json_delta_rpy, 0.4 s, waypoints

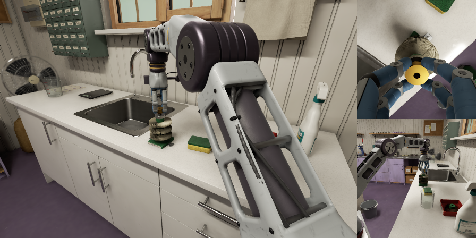R 988 77 155, 0 0 -100, -100 7 0, 13, tips 19 -14 146, 18 15 145, -18 13 145, -18 -11 145. Base. Head -14 24. Camera 331 167 407, 88 -23 -41, -25 -97 0

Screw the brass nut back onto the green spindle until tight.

{"arm": {"position": {"x": -0.9, "y": 0.2, "z": -0.1}, "rotation": {"roll": 0.3, "pitch": 0.2, "yaw": -21.5}, "grip": 0.00, "thumb": {"thumb_x": -0.9, "thumb_y": 11.0, "thumb_z": -4.4}, "index": {"index_x": 1.0, "index_y": -17.1, "index_z": -7.6}, "middle": {"middle_x": 1.0, "middle_y": -13.1, "middle_z": -5.8}, "ring": {"ring_x": 0.5, "ring_y": 15.2, "ring_z": -6.6}}, "base": {"forward": -0.1, "left": 0.0, "turn_left": 0.0}, "head": {"pan": 0.2, "tilt": 0.0}}
